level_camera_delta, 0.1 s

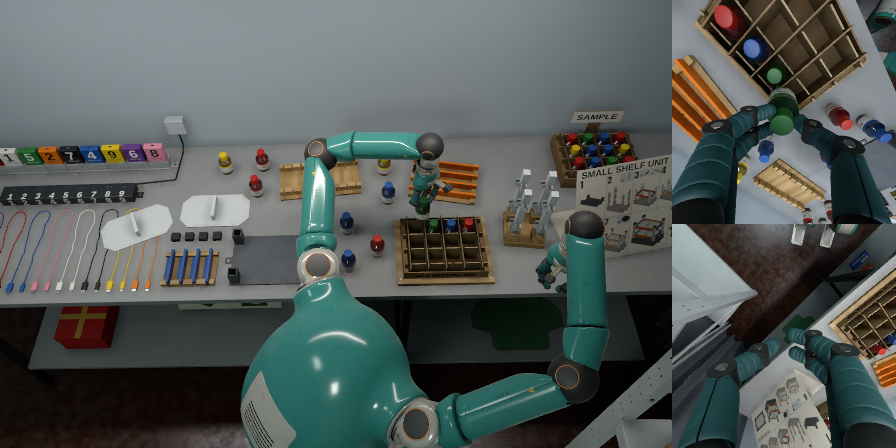R 453 1240 663, 0 100 -1, -73 1 68, 8, tips 0 -13 145, 12 11 146, -12 12 146. L 182 1369 1016, 0 100 0, -69 0 -72, 17, tips 0 17 146, 12 -17 146, -12 -17 147. Base. Camera 1551, -4 82 57, 100 5 0

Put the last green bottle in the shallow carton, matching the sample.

R501500500500500500500t500501500i500499500m500499500 L501500500500500500485t500489496i500508497m500509497 B491515479
